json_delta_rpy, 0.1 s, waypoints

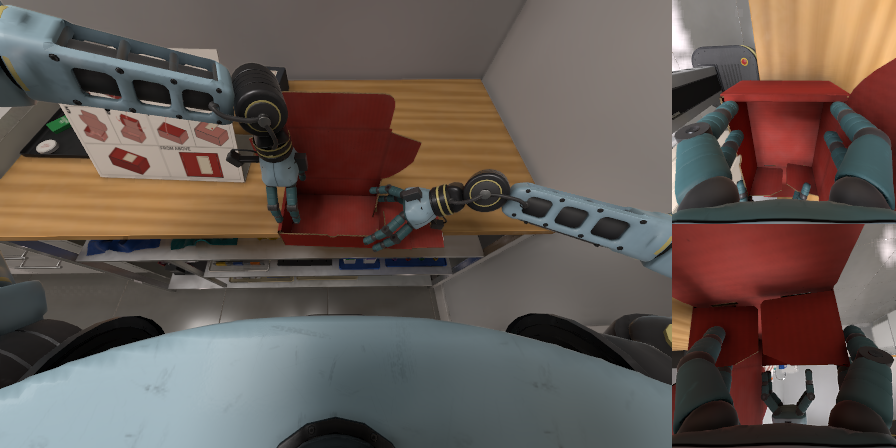R 367 -95 898, 11 76 -64, -98 18 4, 112, tips 19 -69 129, 19 69 129, -19 69 129, -19 -69 130. L 397 97 947, 0 -2 -100, 100 -5 0, 96, tips 19 56 131, 19 -56 131, -19 -56 131, -19 56 131. Base. Head 0 63. Camera 113 -1 1359, 46 0 -89, -1 -100 0

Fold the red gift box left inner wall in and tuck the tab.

{"right": {"position": {"x": 1.2, "y": 0.0, "z": -4.8}, "rotation": {"roll": 0.2, "pitch": 1.9, "yaw": 0.2}, "thumb": {"thumb_x": -1.1, "thumb_y": 2.3, "thumb_z": 1.1}, "index": {"index_x": 0.0, "index_y": 0.0, "index_z": 0.4}, "middle": {"middle_x": 0.0, "middle_y": -4.8, "middle_z": 2.3}, "ring": {"ring_x": 0.0, "ring_y": -3.6, "ring_z": -1.1}}, "left": {"position": {"x": 1.1, "y": 0.0, "z": -1.0}, "rotation": {"roll": 0.1, "pitch": 0.2, "yaw": 0.7}, "thumb": {"thumb_x": 0.1, "thumb_y": 0.3, "thumb_z": 0.0}, "index": {"index_x": 0.0, "index_y": 0.1, "index_z": 0.4}, "middle": {"middle_x": 0.0, "middle_y": 0.5, "middle_z": -0.3}, "ring": {"ring_x": 0.0, "ring_y": 0.1, "ring_z": -0.1}}, "base": {"forward": -0.2, "left": 0.1, "turn_left": 0.0}, "head": {"pan": 0.1, "tilt": -0.1}}
